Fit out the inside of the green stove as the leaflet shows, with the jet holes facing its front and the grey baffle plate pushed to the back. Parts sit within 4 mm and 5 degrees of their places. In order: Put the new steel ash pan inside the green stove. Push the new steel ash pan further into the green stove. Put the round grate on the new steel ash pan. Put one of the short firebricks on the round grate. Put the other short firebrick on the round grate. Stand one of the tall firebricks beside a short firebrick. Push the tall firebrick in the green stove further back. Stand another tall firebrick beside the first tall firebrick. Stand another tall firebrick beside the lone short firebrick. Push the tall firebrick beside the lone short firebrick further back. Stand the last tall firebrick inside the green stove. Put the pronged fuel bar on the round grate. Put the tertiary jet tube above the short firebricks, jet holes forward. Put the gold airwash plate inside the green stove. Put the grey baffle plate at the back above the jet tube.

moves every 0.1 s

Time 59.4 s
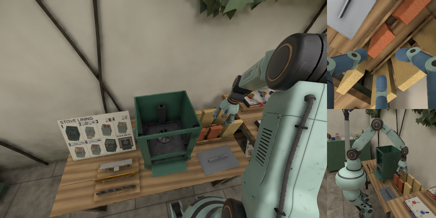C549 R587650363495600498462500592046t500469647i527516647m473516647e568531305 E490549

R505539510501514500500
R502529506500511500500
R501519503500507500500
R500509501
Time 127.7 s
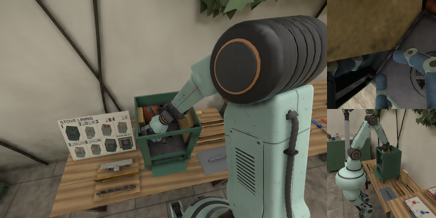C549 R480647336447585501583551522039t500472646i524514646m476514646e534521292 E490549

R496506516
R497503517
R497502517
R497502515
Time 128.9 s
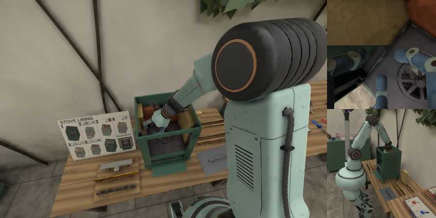C549 R484643342448585501582550527045t500469647i526515646m474515647e535522294 E490549

R527464499505488498500t500499500
R529459505506485497500
R529457510506485497500
R529456514506485497500
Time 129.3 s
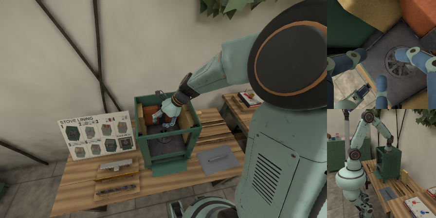C549 R497625345451587498576544548046t500468647i527515646m473516647e542515283 E490549

R529457517507485496500
R529459519507485496500
R530461521506484497500
R531464523506484496500
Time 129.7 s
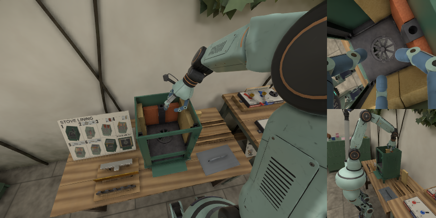C549 R510608353456590496564534569046t500468647i527515646m473516647e546512279 E490549

R534468526506484496500
R535474528506484496500
R537487529506483496500
R539501529506483496500
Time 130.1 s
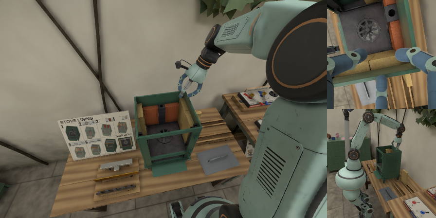C549 R524599364462592495549525584046t500468647i527515646m473516647e549515284 E490549

R539515529506484496500
R538525528506484496500
R533533525505485496500
R531538523505486496500
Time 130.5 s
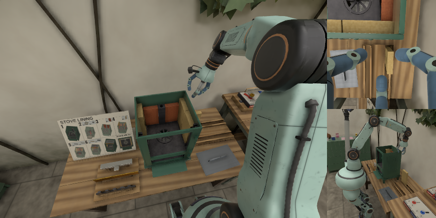C549 R542611377469595494526514596046t500468647i527515646m473516647e554523297 E490549

R527542521505487496500
R523544518505487496500
R520547517505486495500
R517548515504486495500
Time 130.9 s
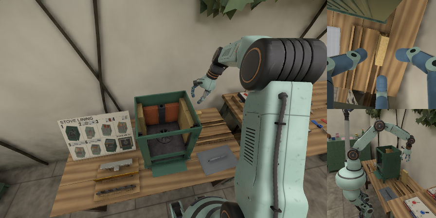C549 R552630385476597495506507600046t500468647i527515646m473516647e557533309 E490549

R512550513504487494500
R508551512505487494500
R503546508505489494500
R499539505504490494500
